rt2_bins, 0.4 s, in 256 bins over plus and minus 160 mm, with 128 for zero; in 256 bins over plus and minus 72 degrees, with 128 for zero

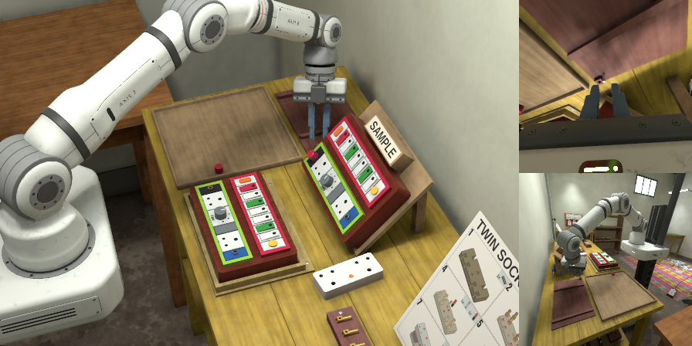R 653 248 51, -16 -37 -91, 91 -41 0, 17. Base. Camera 177 -1162 1225, 18 74 -65, 96 -28 -6

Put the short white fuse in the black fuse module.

0 127 129 119 128 128 128 215 128 128 128
